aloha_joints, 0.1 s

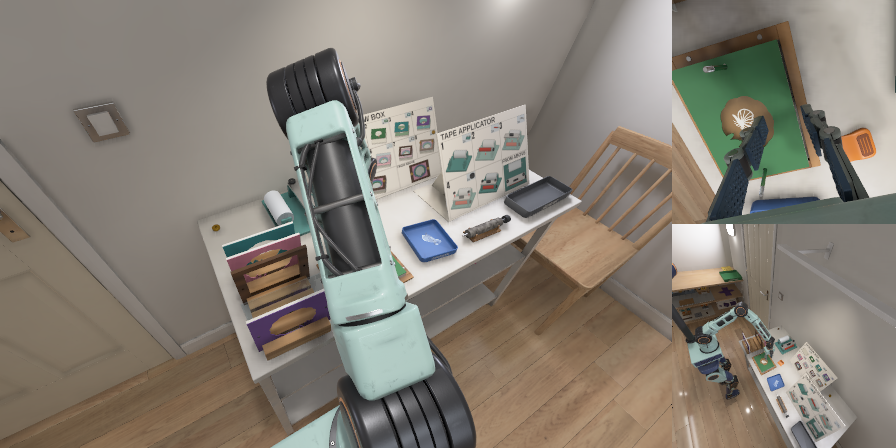R joints 8 52 -26 99 -146 -37 -144, 482 -236 60, 0 0 -100, 100 1 0, 48. Torso joints 429. Base. Head -29 46. Camera -8 96 767, 61 -33 -72, -48 -88 0
[0.143, 0.905, -0.449, 1.726, -2.553, -0.650, -2.506, 0.35, 0.429, 0.000, 0.000, 0.000, -0.500, 0.799]

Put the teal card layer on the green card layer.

[0.153, 0.827, -0.468, 1.705, -2.575, -0.778, -2.496, 0.33, 0.429, 0.000, 0.000, 0.000, -0.500, 0.799]
